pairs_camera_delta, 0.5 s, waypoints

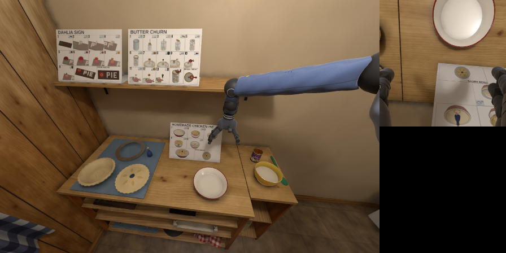R 220 94 836, 0 81 58, -100 -5 8, 152, tips 0 -92 177, 15 90 178, -15 90 178. Base. Head 5 36. Camera 855, 0 -81 -59

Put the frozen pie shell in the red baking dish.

position x=+0 y=+0 z=+0 | base forward=+11 left=+70 turn_left=-1.3
